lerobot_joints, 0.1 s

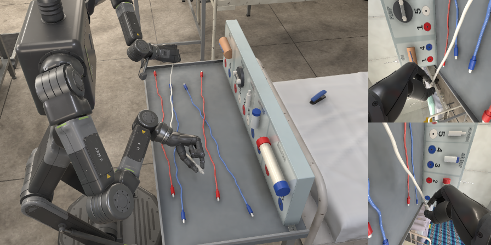R joints 19 43 -64 128 -28 -97 24, 368 -251 110, 31 -75 -59, 93 36 4, 1, tips 14 36 124, 16 58 125, 6 45 63, -10 43 56, -22 41 51. L joints 70 66 -122 129 -13 -87 58, 369 373 111, 30 75 -59, -94 34 -4, 1, tips 15 -36 124, 16 -59 125, 7 -45 63, -10 -43 56, -22 -41 51. Torso joints 378. Base. Camera 221 -1033 1064, 9 72 -69, 99 -14 -1
{"right_j1.pos": 19.4, "right_j2.pos": 43.2, "right_j3.pos": -64.4, "right_j4.pos": 128.2, "right_j5.pos": -28.4, "right_j6.pos": -97.1, "right_j7.pos": 23.9, "right_grip.pos": 1, "right_thumb_x.pos": 13.9, "right_thumb_y.pos": 35.5, "right_thumb_z.pos": 124.1, "right_index_x.pos": 16.0, "right_index_y.pos": 58.3, "right_index_z.pos": 125.2, "right_middle_x.pos": 6.5, "right_middle_y.pos": 45.2, "right_middle_z.pos": 62.8, "right_ring_x.pos": -9.9, "right_ring_y.pos": 42.7, "right_ring_z.pos": 56.4, "right_little_x.pos": -21.8, "right_little_y.pos": 41.5, "right_little_z.pos": 51.1, "left_j1.pos": 70.5, "left_j2.pos": 66.0, "left_j3.pos": -122.2, "left_j4.pos": 129.0, "left_j5.pos": -13.0, "left_j6.pos": -87.4, "left_j7.pos": 58.3, "left_grip.pos": 1, "left_thumb_x.pos": 14.6, "left_thumb_y.pos": -35.9, "left_thumb_z.pos": 124.2, "left_index_x.pos": 15.7, "left_index_y.pos": -58.7, "left_index_z.pos": 125.1, "left_middle_x.pos": 6.7, "left_middle_y.pos": -44.8, "left_middle_z.pos": 63.1, "left_ring_x.pos": -10.0, "left_ring_y.pos": -42.9, "left_ring_z.pos": 56.3, "left_little_x.pos": -21.8, "left_little_y.pos": -41.5, "left_little_z.pos": 51.4, "t1.pos": 377.9, "forward.pos": 0.0, "left.pos": 0.0, "turn_left.pos": 0.0}

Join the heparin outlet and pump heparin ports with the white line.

{"right_j1.pos": 22.7, "right_j2.pos": 46.4, "right_j3.pos": -64.3, "right_j4.pos": 126.6, "right_j5.pos": -23.3, "right_j6.pos": -85.1, "right_j7.pos": 20.9, "right_grip.pos": 0, "right_thumb_x.pos": 14.8, "right_thumb_y.pos": 45.5, "right_thumb_z.pos": 121.1, "right_index_x.pos": 17.0, "right_index_y.pos": 48.7, "right_index_z.pos": 122.1, "right_middle_x.pos": 6.5, "right_middle_y.pos": 45.1, "right_middle_z.pos": 62.3, "right_ring_x.pos": -10.2, "right_ring_y.pos": 42.3, "right_ring_z.pos": 56.4, "right_little_x.pos": -21.1, "right_little_y.pos": 41.7, "right_little_z.pos": 51.8, "left_j1.pos": 73.4, "left_j2.pos": 67.9, "left_j3.pos": -122.5, "left_j4.pos": 125.9, "left_j5.pos": -16.0, "left_j6.pos": -73.8, "left_j7.pos": 53.6, "left_grip.pos": 0, "left_thumb_x.pos": 15.6, "left_thumb_y.pos": -43.4, "left_thumb_z.pos": 121.7, "left_index_x.pos": 16.8, "left_index_y.pos": -50.7, "left_index_z.pos": 122.5, "left_middle_x.pos": 6.6, "left_middle_y.pos": -44.5, "left_middle_z.pos": 63.8, "left_ring_x.pos": -10.1, "left_ring_y.pos": -43.1, "left_ring_z.pos": 55.9, "left_little_x.pos": -21.4, "left_little_y.pos": -41.3, "left_little_z.pos": 52.1, "t1.pos": 377.9, "forward.pos": 0.2, "left.pos": -0.1, "turn_left.pos": 0.0}
